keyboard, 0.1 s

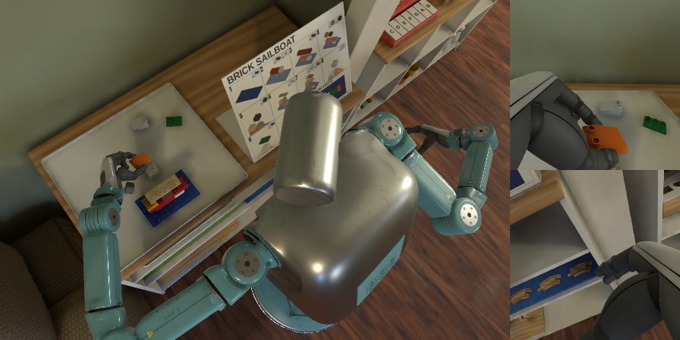R 555 1085 504, -75 55 -36, -15 40 91, 96, tips 15 -12 123, 21 106 124, 4 106 125. L -262 945 378, 53 64 55, 72 1 -70, 15, tips 15 -25 124, 15 -66 125, 7 -45 63. Base. Camera 1823, 5 93 36, 100 -6 0

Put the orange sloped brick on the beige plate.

L> d16 r9 s12 e1 x15
